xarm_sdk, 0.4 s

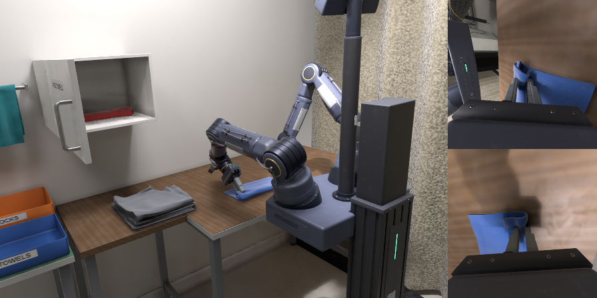R 429 -120 22, 17 0 -98, -98 -2 -17, 13. L 457 101 31, -77 -2 -64, 64 1 -77, 19. Base. Camera -726 942 665, 81 -52 -28, -55 -83 -6
right.set_servo_cartesian([429.0, -119.8, 21.7, -170.0, 0.0, -88.9])
right.set_gripper_position(99)
left.set_servo_cartesian([457.4, 101.2, 31.4, -129.9, 0.3, 91.2])
left.set_gripper_position(149)
base.move(0.0, 0.0, 0.0)

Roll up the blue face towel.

right.set_servo_cartesian([428.6, -119.8, 18.6, -170.3, 0.0, -88.9])
right.set_gripper_position(82)
left.set_servo_cartesian([474.8, 102.5, 42.4, -138.3, 0.0, 91.2])
base.move(-0.1, 0.2, 0.0)
